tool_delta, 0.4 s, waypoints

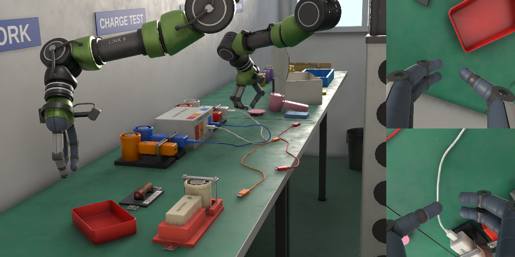R 174 389 1798, 0 100 1, -81 1 -58, 22, tips 0 -20 129, 12 19 130, -12 19 130. L -290 346 1087, 1 100 0, -1 0 -100, 24, tips 0 21 146, 12 -20 146, -12 -21 147. Base. Camera 1263, -1 24 97, 100 5 0

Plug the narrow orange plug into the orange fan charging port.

R559515499498500558501t500500500i500500500m500500500 L500500500500500500501t500499500i500500501m500500500 B500500500
